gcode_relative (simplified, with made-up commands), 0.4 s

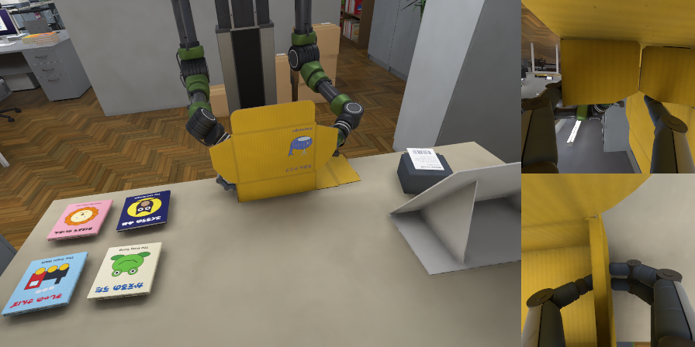R 555 -109 18, 47 4 -88, 5 -100 -2, 4, tips 0 -13 127, 12 8 129, -12 8 129. L 473 117 70, 12 -94 -31, 99 10 5, 126, tips 0 63 149, 12 -61 150, -12 -102 130. Base. Camera 1246 -61 595, -80 4 -61, 11 99 -8

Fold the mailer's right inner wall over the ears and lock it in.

T1 G91 G1 X0.5 Y-1.1 Z0.0 A2.0 B0.1 C1.2 S0.5
T2 G91 G1 X0.0 Y0.0 Z0.0 A0.0 B0.0 C0.0 S124.8
